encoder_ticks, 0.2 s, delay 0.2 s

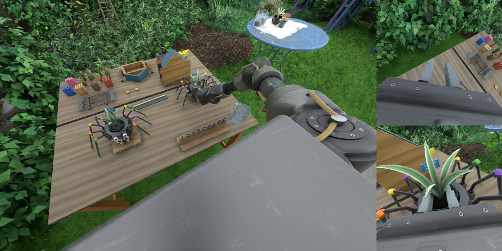R joints 70 43 -124 75 16 -57 117, 706 -474 114, 85 -41 -34, -43 -90 -1, 30. L joints 127 25 -141 109 -71 -19 30, 617 384 368, 53 49 -69, 68 -73 0, 28. Torso joints 835. Base. Camera 110 -36 717, 46 -28 -84, -51 -86 0
2847,2537,641,2902,2231,1401,3383,30,3488,2327,447,3287,1240,1828,2387,28,835,0,0,2048

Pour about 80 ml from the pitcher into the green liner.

2862,2556,625,2964,2257,1363,3359,30,3489,2328,447,3288,1239,1828,2388,28,835,0,0,2048
